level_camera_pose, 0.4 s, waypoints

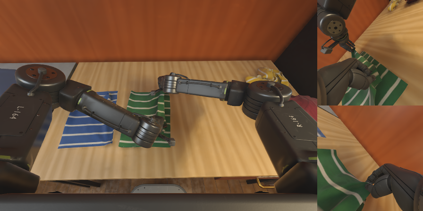R 17 533 489, 0 98 18, -24 -17 95, 0, tips 15 39 101, 18 48 105, 8 47 106, -11 42 102, -23 43 92. L 1 533 243, 1 100 -4, -24 -3 -97, 0, tips 20 -44 100, 18 -53 107, 5 -45 105, -11 -42 102, -24 -43 92. Base. Head 0 54. Camera 1388, 0 82 58, 100 0 0
R504633372500598518476483595000t500500500i500500500m500500500r500500500l500500500 L500633311501600496476497403000t500500500i500500500m500500500r500500500l500500500 B500500500 E500500

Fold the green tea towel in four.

R508642372500599515487485598000t503532478i498476488m497487493 L504642310501600499486499401000t499473478i498529486m499511494r500501500
